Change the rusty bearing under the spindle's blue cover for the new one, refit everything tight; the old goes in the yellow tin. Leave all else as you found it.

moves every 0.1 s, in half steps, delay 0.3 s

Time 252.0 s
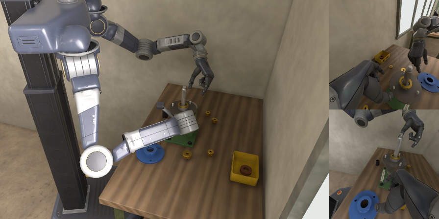C535 R503674458455587521542500591044t515506624i515587625m507544574r490540566l479539560e452641388 L539648507464587466431500573038t515490625i515417625m506457574r490460566l479460559e474632575

R460540500
R473526500
R487512500
R496502499
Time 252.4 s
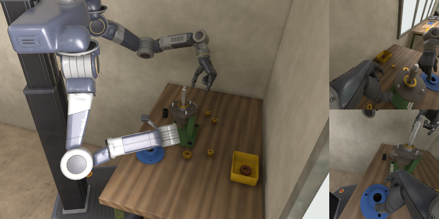C535 R490687458455587522543499590044t515506624i515587625m507544574r490540566l479539560e435647392 L541648509464587466431500573038t515490625i515417625m506457574r490460566l479460559e476629575

hold
R498500501500502500500
hold
hold
R496510501
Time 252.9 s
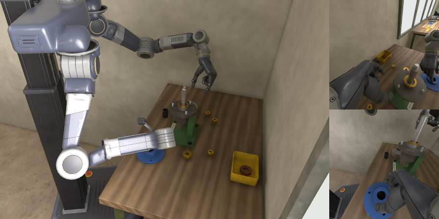C535 R488689458455587521542500591044t515506624i515587625m507544574r490540566l479539560e432648392 L542648509464587466431500573038t515490625i515417625m506457574r490460566l479460559e476629575

R496522501499498503500
R498526501
R498524501
R498522501
